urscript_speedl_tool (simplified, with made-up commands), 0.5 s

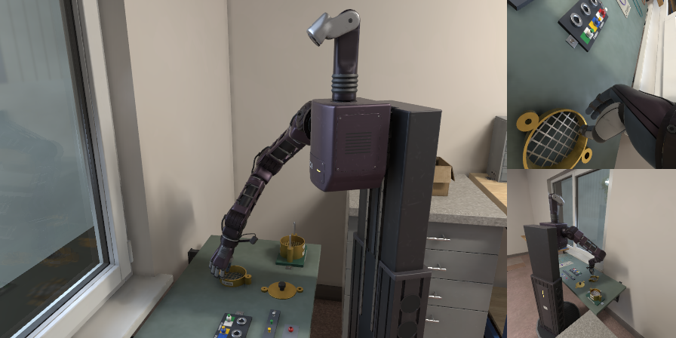R -116 723 1160, -4 90 43, -50 35 -79, 18, tips 12 24 104, 17 55 105, 3 55 105, -10 56 102, -23 57 92. Base. Camera 776, -1 28 96, 100 2 0

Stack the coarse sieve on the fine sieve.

speedl(in_tool([0.012, 0.020, 0.054, 0.00, 0.00, 0.00]), a=5)
rq_move(196)
set_thumb([0.000, 0.000, 0.000])
set_index([0.000, 0.000, 0.000])
set_middle([0.000, 0.000, 0.000])
set_ring([0.000, 0.000, 0.000])
set_little([0.000, 0.000, 0.000])
set_base([0.000, 0.000, 0.000])
